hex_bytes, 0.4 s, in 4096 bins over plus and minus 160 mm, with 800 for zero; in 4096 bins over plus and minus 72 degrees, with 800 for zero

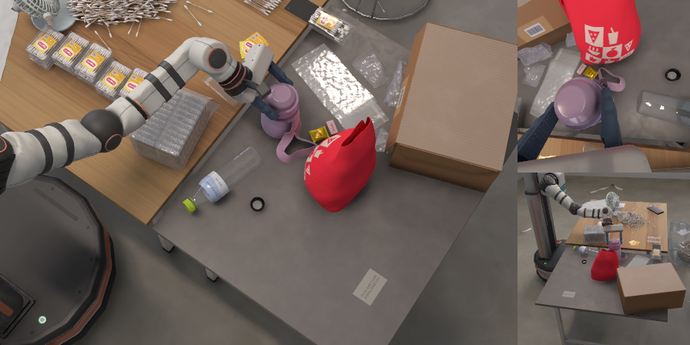R 29 1510 756, 62 74 -25, -37 0 -93, 75. Camera 1602, 0 93 38, 100 0 0

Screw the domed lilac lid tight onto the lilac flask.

7FB7F07847A181C8B513F
